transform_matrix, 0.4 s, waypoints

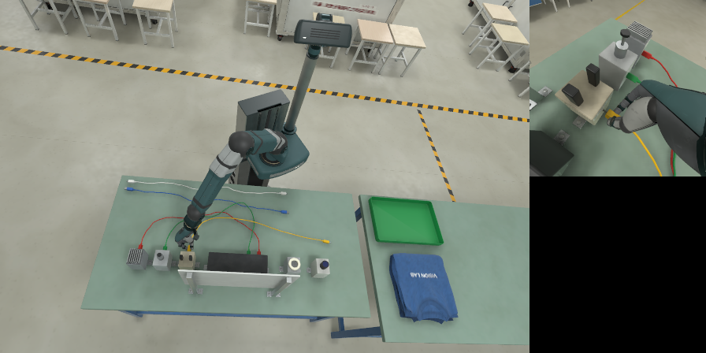R 278 -544 885, 45 17 -88, -39 -85 -36, 0, tips 16 41 124, 15 64 125, 7 45 63. Base. Camera 704 -592 2248, -39 35 -85, 48 87 14
matrix: 0.803 -0.390 0.451 0.278 -0.505 -0.847 0.165 -0.544 0.318 -0.360 -0.877 0.885; gripper: 0.000; thumb: 0.016 0.041 0.124; index: 0.015 0.064 0.125; middle: 0.007 0.045 0.063
base: 0.000 0.000 0.000

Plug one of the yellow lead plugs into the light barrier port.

matrix: 0.803 -0.389 0.451 0.284 -0.502 -0.849 0.163 -0.546 0.319 -0.357 -0.878 0.885; thumb: 0.019 0.073 0.107; index: 0.021 0.031 0.109
